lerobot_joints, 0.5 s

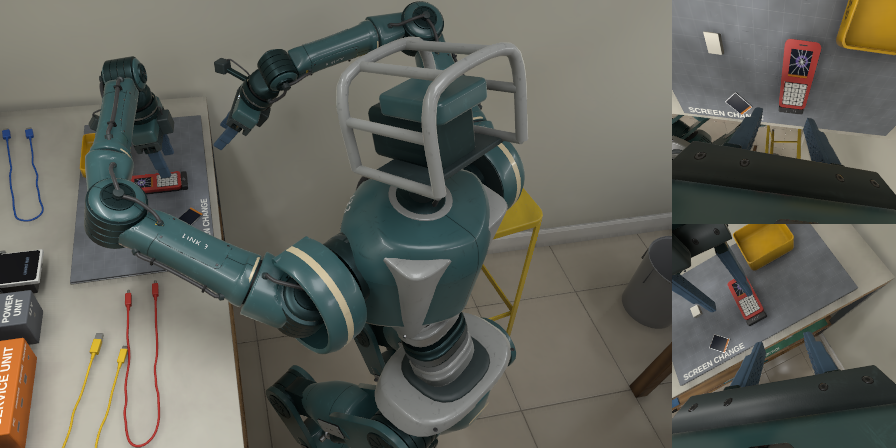R joints 120 19 -104 98 -85 56 -139, 504 47 110, 44 36 -83, 66 -75 2, 54. L joints 111 31 -101 70 118 -96 91, 530 175 89, -12 -15 -98, 79 -61 0, 58. Torso joints 250. Base. Camera -314 570 921, 44 -49 -75, -69 -72 6
{"right_j1.pos": 119.8, "right_j2.pos": 18.7, "right_j3.pos": -104.4, "right_j4.pos": 97.8, "right_j5.pos": -85.1, "right_j6.pos": 55.5, "right_j7.pos": -139.4, "right_grip.pos": 49, "left_j1.pos": 110.6, "left_j2.pos": 31.5, "left_j3.pos": -101.2, "left_j4.pos": 70.3, "left_j5.pos": 117.7, "left_j6.pos": -95.6, "left_j7.pos": 91.2, "left_grip.pos": 53, "t1.pos": 250.1, "forward.pos": 0.0, "left.pos": 0.0, "turn_left.pos": 0.0}

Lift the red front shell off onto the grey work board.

{"right_j1.pos": 108.5, "right_j2.pos": 16.3, "right_j3.pos": -104.1, "right_j4.pos": 95.8, "right_j5.pos": -97.4, "right_j6.pos": 36.3, "right_j7.pos": -147.3, "right_grip.pos": 49, "left_j1.pos": 107.9, "left_j2.pos": 31.6, "left_j3.pos": -101.7, "left_j4.pos": 68.3, "left_j5.pos": 117.2, "left_j6.pos": -92.4, "left_j7.pos": 95.9, "left_grip.pos": 53, "t1.pos": 250.0, "forward.pos": 0.0, "left.pos": 0.0, "turn_left.pos": 0.0}
